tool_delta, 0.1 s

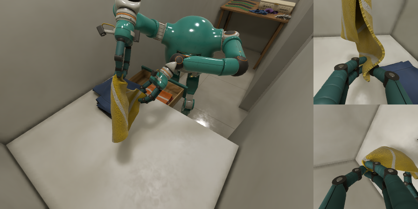R -110 278 367, -13 73 -68, -3 68 73, 0, tips 0 -7 146, 12 7 148, -12 2 146. L -59 478 442, -69 50 -53, -63 -4 78, 0, tips 0 6 146, 12 -5 147, -12 -5 147. Base. Camera 1490, 2 76 65, 100 -2 0

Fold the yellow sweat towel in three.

R502502502501500514500t500515492i500486494m500491495 L501503488500496498500t500471482i500522488m500523487 B500500500
